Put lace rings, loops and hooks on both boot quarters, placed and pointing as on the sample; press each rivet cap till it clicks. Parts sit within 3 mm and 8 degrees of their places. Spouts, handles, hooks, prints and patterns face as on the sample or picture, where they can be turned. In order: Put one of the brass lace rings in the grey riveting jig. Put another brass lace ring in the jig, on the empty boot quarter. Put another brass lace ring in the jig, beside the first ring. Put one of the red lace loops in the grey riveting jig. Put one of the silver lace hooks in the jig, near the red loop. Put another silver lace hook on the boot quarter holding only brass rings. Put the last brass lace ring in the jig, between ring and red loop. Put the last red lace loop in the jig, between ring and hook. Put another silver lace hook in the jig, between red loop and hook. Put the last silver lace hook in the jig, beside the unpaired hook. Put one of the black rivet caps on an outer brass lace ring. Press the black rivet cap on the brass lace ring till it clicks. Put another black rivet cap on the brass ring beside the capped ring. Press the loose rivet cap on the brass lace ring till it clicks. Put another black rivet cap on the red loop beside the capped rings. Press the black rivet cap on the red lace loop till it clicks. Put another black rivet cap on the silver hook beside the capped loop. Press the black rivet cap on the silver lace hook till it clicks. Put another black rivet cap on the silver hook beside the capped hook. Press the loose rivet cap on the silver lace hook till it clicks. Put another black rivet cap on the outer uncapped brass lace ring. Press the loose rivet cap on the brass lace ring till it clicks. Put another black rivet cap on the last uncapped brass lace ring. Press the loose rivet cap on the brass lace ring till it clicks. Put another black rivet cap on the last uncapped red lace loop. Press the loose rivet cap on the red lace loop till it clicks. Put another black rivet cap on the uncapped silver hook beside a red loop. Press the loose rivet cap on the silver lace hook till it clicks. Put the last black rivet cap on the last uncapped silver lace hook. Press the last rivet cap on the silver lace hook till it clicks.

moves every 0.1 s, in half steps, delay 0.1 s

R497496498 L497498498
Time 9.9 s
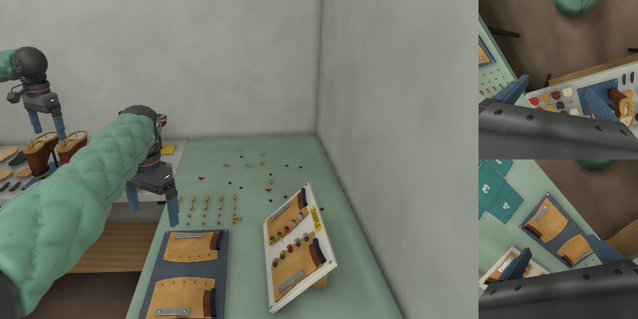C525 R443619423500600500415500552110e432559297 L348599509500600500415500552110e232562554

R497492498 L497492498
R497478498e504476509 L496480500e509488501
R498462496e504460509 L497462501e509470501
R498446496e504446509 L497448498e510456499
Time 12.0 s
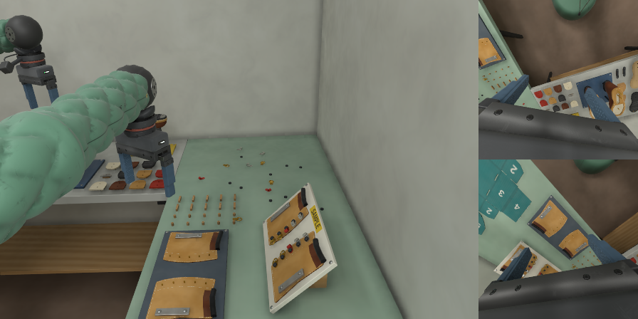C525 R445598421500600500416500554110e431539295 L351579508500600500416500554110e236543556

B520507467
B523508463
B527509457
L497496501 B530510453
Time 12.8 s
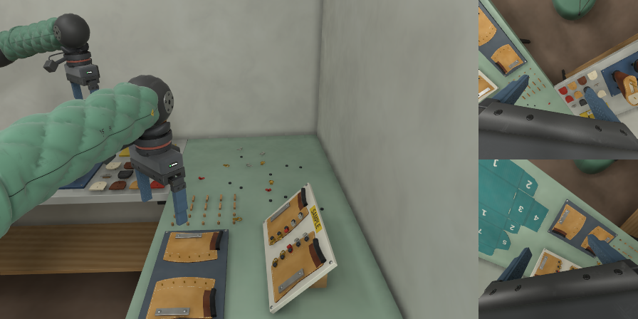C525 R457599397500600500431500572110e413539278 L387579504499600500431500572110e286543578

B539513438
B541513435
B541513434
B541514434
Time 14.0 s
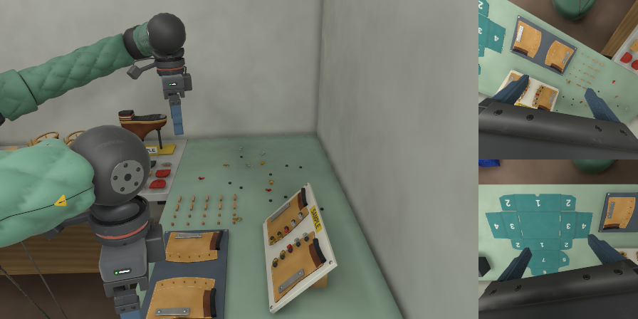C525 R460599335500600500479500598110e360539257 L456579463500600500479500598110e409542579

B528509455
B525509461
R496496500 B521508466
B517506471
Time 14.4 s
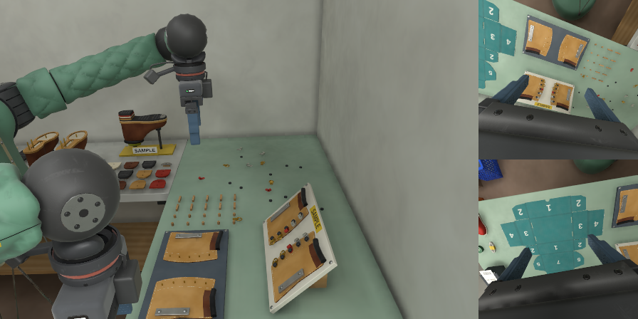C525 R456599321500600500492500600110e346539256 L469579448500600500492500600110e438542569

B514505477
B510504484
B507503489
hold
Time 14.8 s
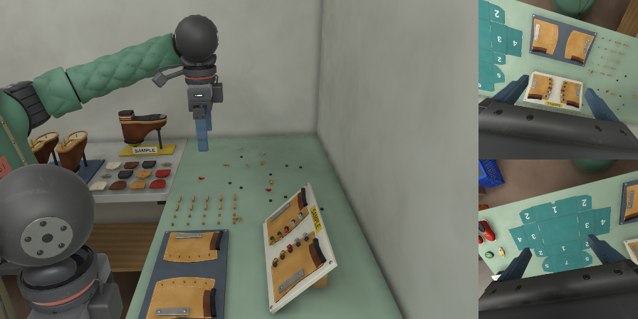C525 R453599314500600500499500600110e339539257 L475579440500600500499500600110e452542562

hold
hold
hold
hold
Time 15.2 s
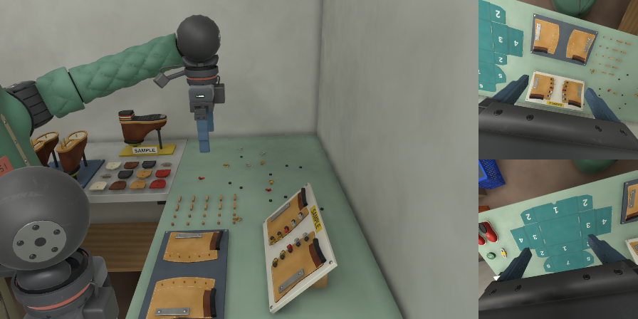C525 R452598313500600500500500600110e338539257 L475579439500600500500500600110e454542562

hold
L502504515500504500460
L503512533500510500460
L506520551500516500460
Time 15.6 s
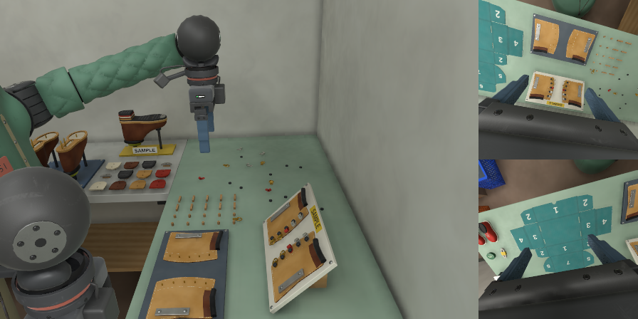C525 R452599313500600500500500600110e338539257 L476579439500600500501500600110e453543562

L510526566500520500460
L517540582500526500460
L520550595500532500460e468546572
L522558608500536500460
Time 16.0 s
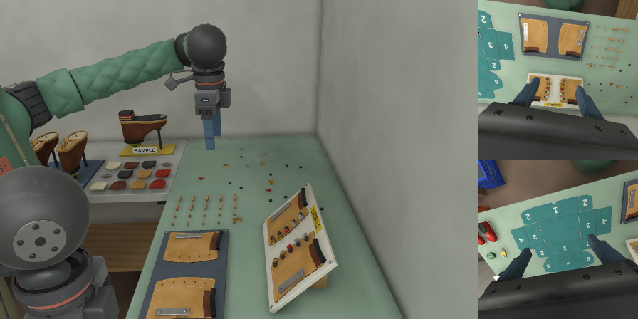C525 R452598313500600500500500600110e338539257 L479586452500600500515500599062e449550573

L524560619500538500474
L525560622500540500500
L524560619500540500500e446546575
L526560620501540498500e441544574
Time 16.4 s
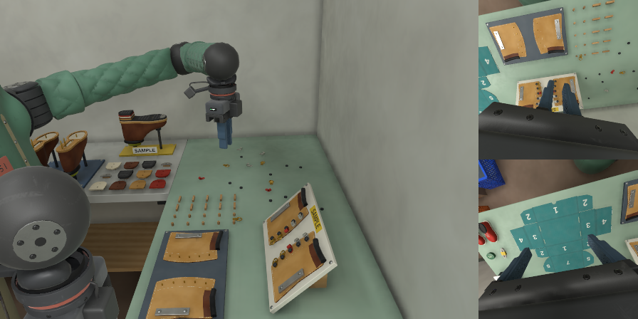C525 R452598313500600500500500600110e338539257 L484598475499600500541500591014e439560592

L525558618501540498500e441540567
L523562621500542500500e440540561
L525564622500542500500e437536559
L526558620501540498500e442532551
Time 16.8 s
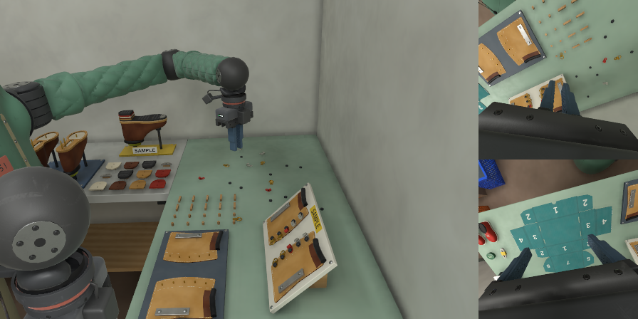C525 R452599313500600500500500600110e338539257 L490612500500600500566500575014e425569608

L525560622501540498500e441532548
L525556618500540500500e448522541
L522564618500540500500
L525560618501540498500
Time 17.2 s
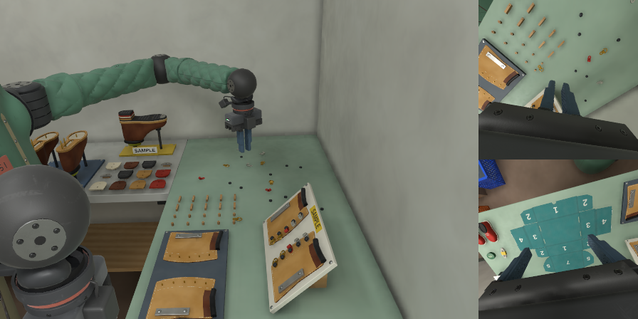C525 R452599313500600500500500600110e338539257 L496625525500600500585500553014e411574619

L524560619501540498500
L526562620501540498500e463518521
L526560620500540500500e468516517
L524560619500540500500e475514513
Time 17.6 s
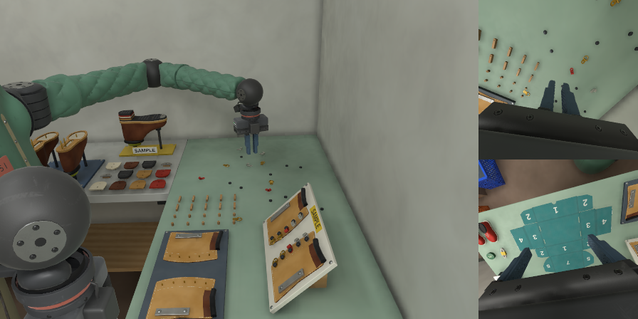C525 R452598313500600500500500600110e338539257 L502638549500600500596500526014e401579626

L524560619501540498500e479514510
L526562620501540498500
L525558618501540498500
L522554611501538498500
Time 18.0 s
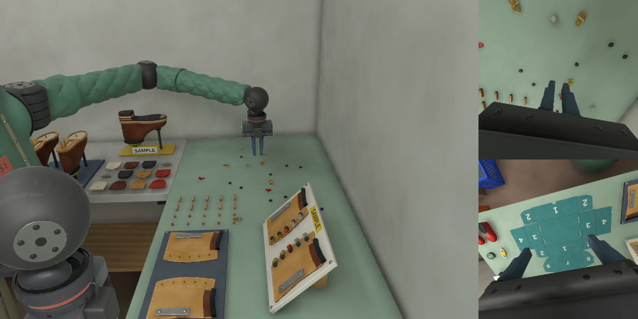C525 R452598313500600500500500600110e338539257 L507652575500600500600500497014e394582630

L522550608501536498500
L519538593501530498500e508510495
L517532582500524500500e511510493
L513526558500514500500e515510491
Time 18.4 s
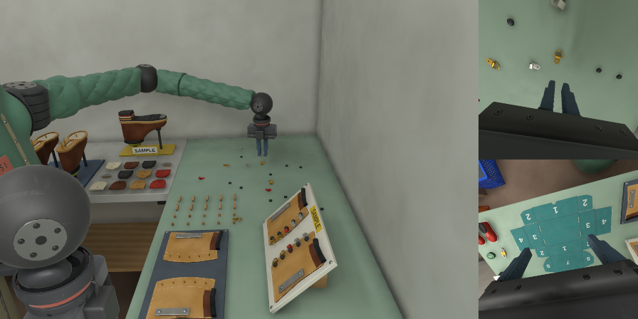C525 R452598313500600500500500600110e338539257 L512663597500600500596500472014e392585630

L507528538e515514491
L503522518e514508492
L498518506
L500506500
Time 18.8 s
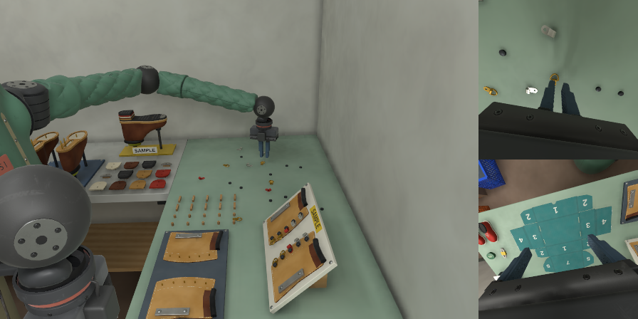C525 R452599313500600500500500600110e338539257 L515669606500600500594500466014e393586630

L499502497
L498500499
hold
hold
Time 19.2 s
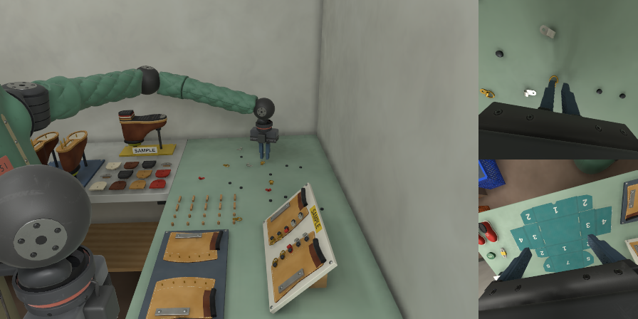C525 R452598313500600500500500600110e338540257 L515671606500600500594500466014e393586630

hold
hold
L498496499
L497494498
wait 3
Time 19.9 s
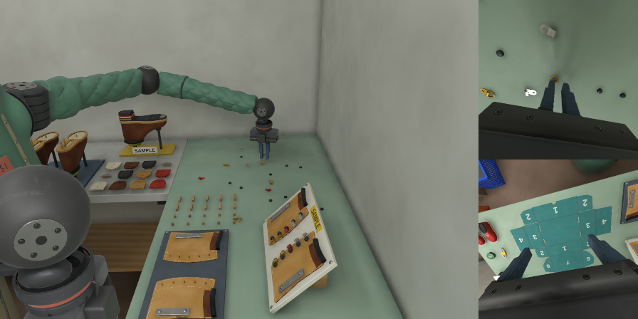C525 R452598313500600500500500600110e338540257 L515670606500600500594500466014e393586630

hold
hold
L498496499
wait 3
L496492500
L493488500
L488494500
L486506500
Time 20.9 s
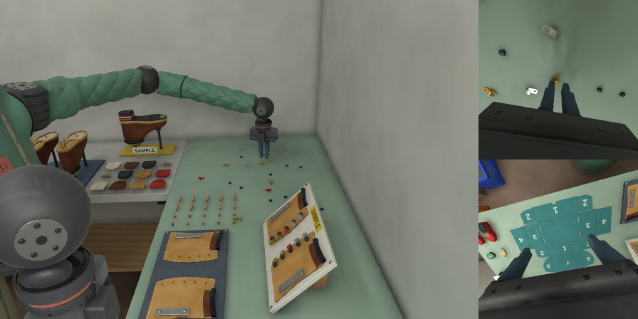C525 R452598313500600500500500600110e338540257 L514669606500600500594500466014e393586630

hold
L496502500
hold
hold
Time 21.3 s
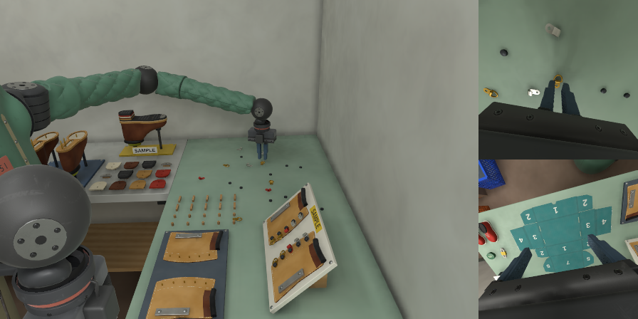C525 R452598313500600500500500600110e338539257 L513671606500600500594500466014e391586631

hold
L497504501500498500500
L497514501
L497520501501498498500
L499518502
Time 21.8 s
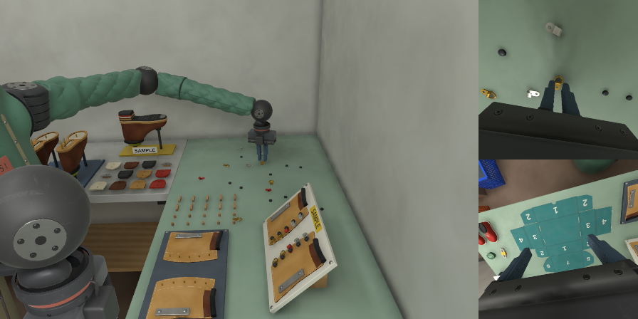C525 R452598313500600500500500600110e338540257 L512673606500600500595500467014e392587630

L497512501
L498508499
hold
hold
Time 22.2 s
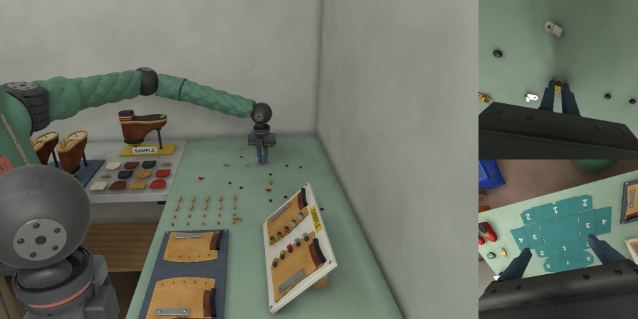C525 R452598313500600500500500600110e338539257 L512675606501600500595499468014e392588630

hold
L497504501499500502486
hold
hold
hold
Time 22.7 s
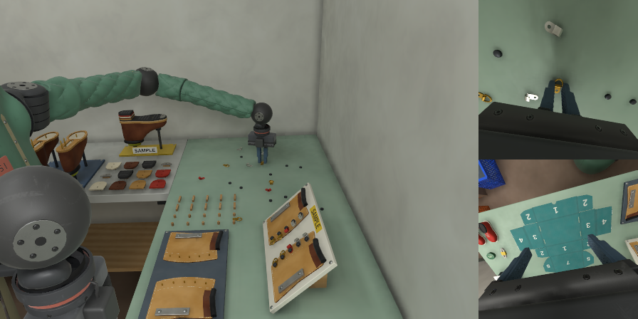C525 R452598313500600500500500600110e338539257 L512675606500600500595500468014e392588630

L497502501
L497488498
L496472495
L492452483500498500500
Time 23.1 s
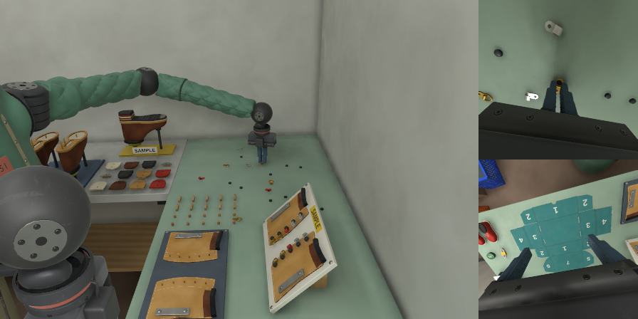C525 R452598313500600500500500600110e338539257 L512674606500600500595500468009e392588630

L483442463
L473444434500496500500e499482502
L466458408500494500500e503488499
L458474386500494500500e507496497
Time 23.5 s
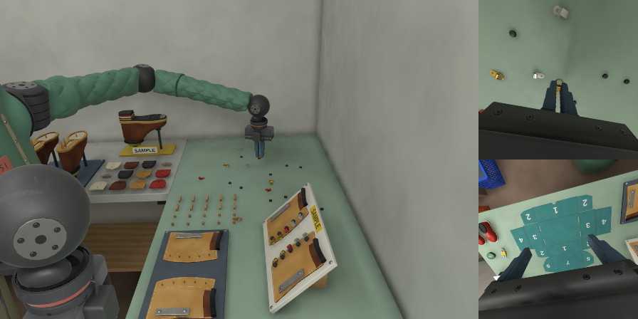C525 R452598313500600500500500600110e338539257 L508664596500600500595500470009e389585632

L454490379500494500500e513502494
L452498370497494501500e520504491
L452498370497492501500e527508487
L451498372499492502500e535512482
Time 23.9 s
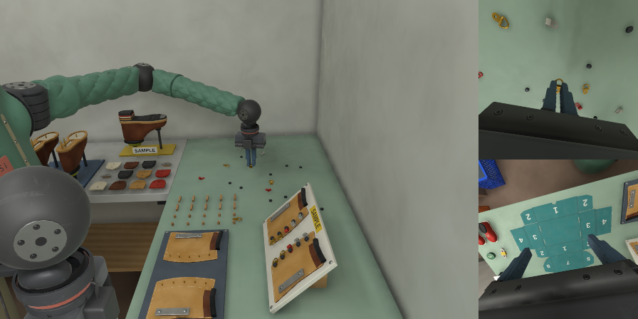C525 R452599313500600500500500600110e338539257 L499662570500600500597500474009e390584632

L450498369500494500500e542508479
L451500372500494500500
L452498370498492499500
L454498374497492501500
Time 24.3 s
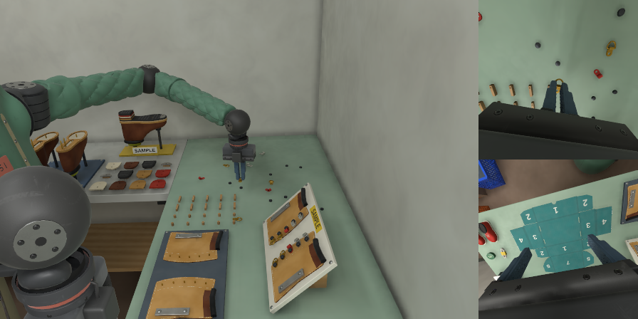C525 R452599313500600500500500600110e338539257 L489662543501600501598500479009e396585628

L452498370499494502500e564514462
L449498371499494502500e572512453
L450498369500492500500e574516450
L450498369500492500500e579518443
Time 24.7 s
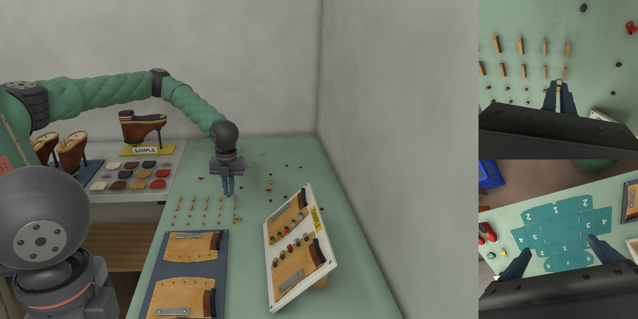C525 R452599313500600500500500600110e338539257 L479662517500600500599500485009e407588621

L452498370499492502500
L453498376497494501500
L451498375498494499500
L450498374500494500500e585520414
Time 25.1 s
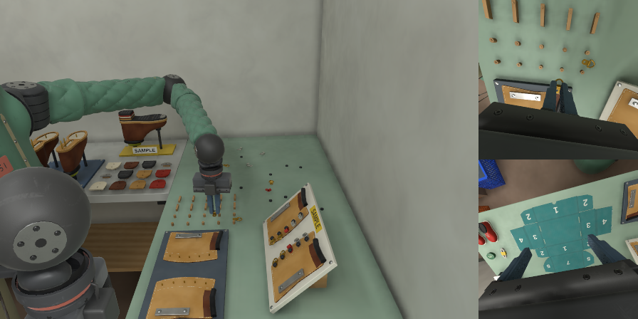C525 R452599313500600500500500600110e338539257 L469662489500600500599500490009e423592609

L451498372500492500500
L452496370500492500500
L451498372497494501500
L454498381497494501500
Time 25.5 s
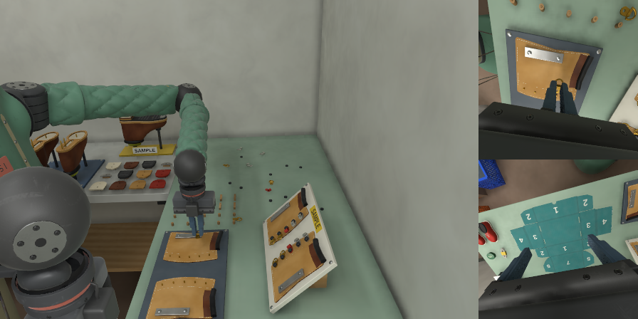C525 R452599313500600500500500600110e338539257 L458662462500600501600500495009e440597589

L456498390500494500500e562522390
L460496402500494500500e554514397
L467496418
L474498436
